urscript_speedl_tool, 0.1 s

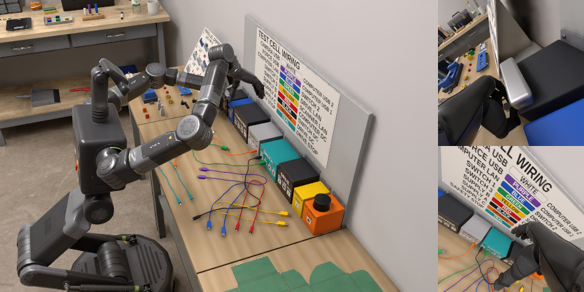R 98 809 1420, 0 100 0, 94 0 35, 96, tips 15 -12 123, 21 106 124, 4 106 125, -13 107 122, -28 104 102. L -2 1149 1890, 14 99 8, 38 2 -92, 4, tips 21 -33 107, 18 -59 109, 7 -45 63, -10 -43 56, -22 -41 51. Base. Camera 1183, 0 59 81, 100 0 0

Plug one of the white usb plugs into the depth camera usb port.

speedl(in_tool([0.000, 0.000, 0.000, 0.00, 0.00, 0.00]), a=5) # right
rq_move(0) # right
set_thumb([0.000, 0.000, 0.000]) # right
set_index([0.000, 0.000, 0.000]) # right
set_middle([0.000, 0.000, 0.000]) # right
set_ring([0.000, 0.000, 0.000]) # right
set_little([0.000, 0.000, 0.000]) # right
speedl(in_tool([0.019, 0.003, 0.000, -0.01, 0.01, -0.04]), a=5) # left
rq_move(255) # left
set_thumb([0.000, 0.000, 0.000]) # left
set_index([0.000, 0.000, 0.000]) # left
set_middle([0.000, 0.000, 0.000]) # left
set_ring([0.000, 0.000, 0.000]) # left
set_little([0.000, 0.000, 0.000]) # left
set_base([0.000, 0.000, 0.00])
